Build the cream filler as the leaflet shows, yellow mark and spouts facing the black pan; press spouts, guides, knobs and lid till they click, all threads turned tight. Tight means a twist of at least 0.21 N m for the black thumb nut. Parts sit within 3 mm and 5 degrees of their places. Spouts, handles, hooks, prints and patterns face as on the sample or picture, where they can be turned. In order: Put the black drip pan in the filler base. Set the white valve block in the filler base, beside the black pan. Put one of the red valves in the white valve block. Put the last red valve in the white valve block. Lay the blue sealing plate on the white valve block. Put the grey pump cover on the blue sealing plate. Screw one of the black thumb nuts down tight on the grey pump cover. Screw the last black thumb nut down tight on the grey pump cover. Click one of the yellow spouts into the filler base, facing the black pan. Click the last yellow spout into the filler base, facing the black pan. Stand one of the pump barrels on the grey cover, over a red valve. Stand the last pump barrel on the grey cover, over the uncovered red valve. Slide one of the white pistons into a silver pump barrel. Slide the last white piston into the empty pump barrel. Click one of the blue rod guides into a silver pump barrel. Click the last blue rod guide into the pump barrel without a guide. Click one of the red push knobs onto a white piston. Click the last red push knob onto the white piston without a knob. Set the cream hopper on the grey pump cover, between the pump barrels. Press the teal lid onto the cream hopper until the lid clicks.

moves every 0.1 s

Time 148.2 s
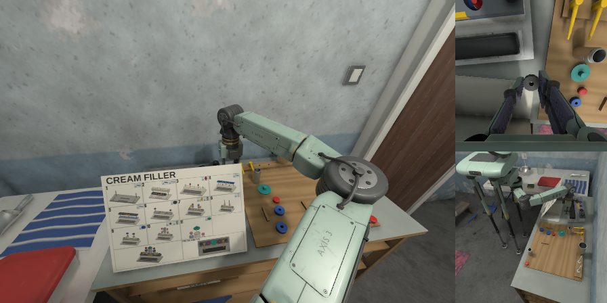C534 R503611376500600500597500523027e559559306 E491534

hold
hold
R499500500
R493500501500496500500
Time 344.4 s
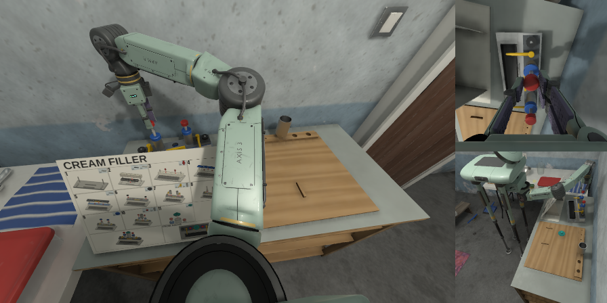C547 R427589370500600500470500595028e507545330 E493547

R500505500
R500505500
R500505500
R500506500
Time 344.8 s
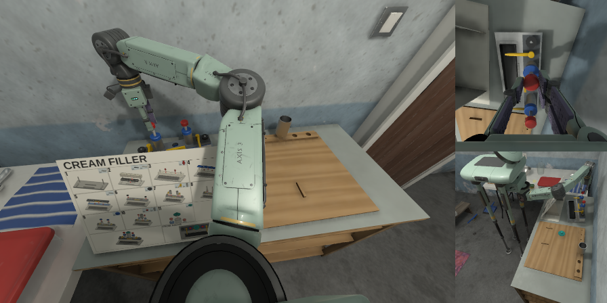C547 R427591370500600500470500595028e507546331 E493547

R500505500
R500505500
R500505500
R500504500
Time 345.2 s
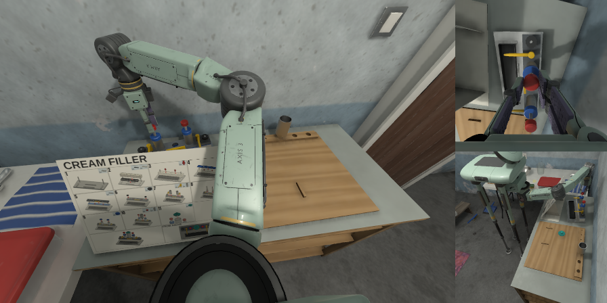C547 R427593370500600500470500595028e507547331 E493547

R500502500
hold
R500501500
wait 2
R500504500
R500506500
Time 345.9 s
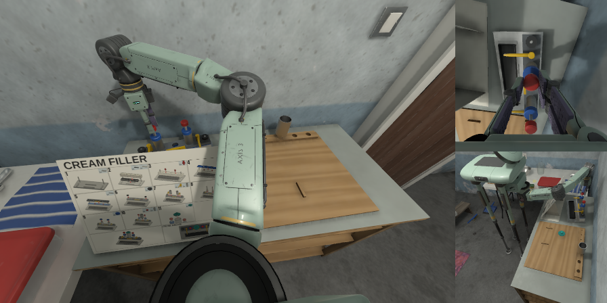C547 R427594370500600500470500595028e508547331 E493547

R500509500
R500511501
R500514501
R500516501
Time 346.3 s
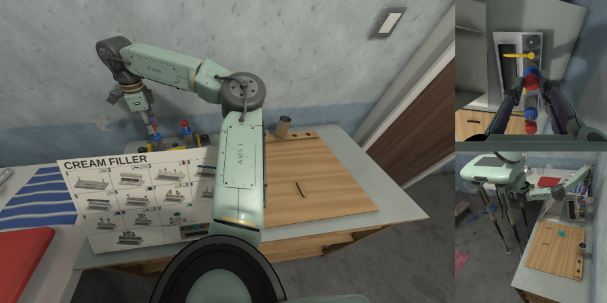C547 R427594370500600501470499595028e508547332 E493547

R501516501
hold
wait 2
R499511501
R499507501
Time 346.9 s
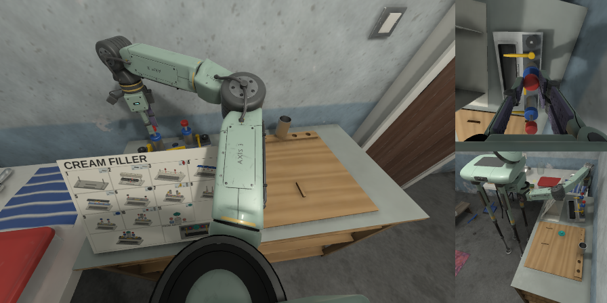C547 R427594370500600501470499595028e507547332 E493547

R499504501
R499501501500500500510
R500500500
hold
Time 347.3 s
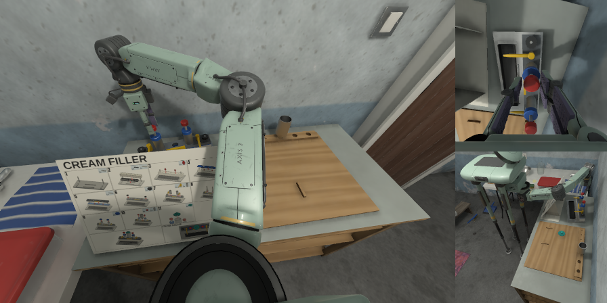C547 R427594369501600500470500595034e507547331 E493547

R500499500
hold
hold
hold
R500492500
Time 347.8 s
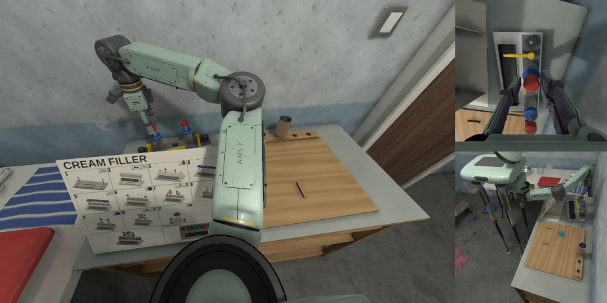C547 R427594369500600500470500595038e507547331 E493547

R501483500
R507473501
R514470503500501500532
R518478504500502500500
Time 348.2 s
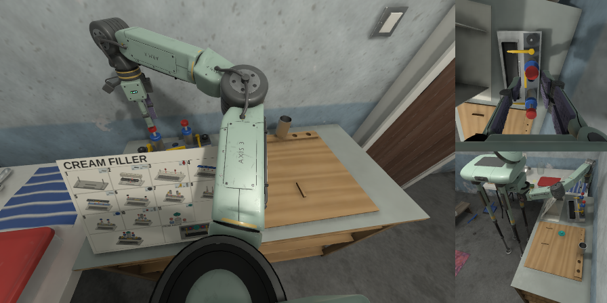C547 R429585370500600501470500595038e508542329 E493547

R518491504499503500500
R517499504499506500500
R518501505500508500500
R529502507500510500500
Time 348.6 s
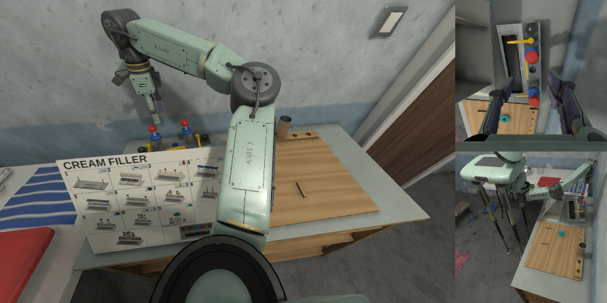C547 R438581372500600500478500598066e514541328 E493547

R542502510500512500500
R551503512500513500500
R552503511500513500500
R553504511500513499500
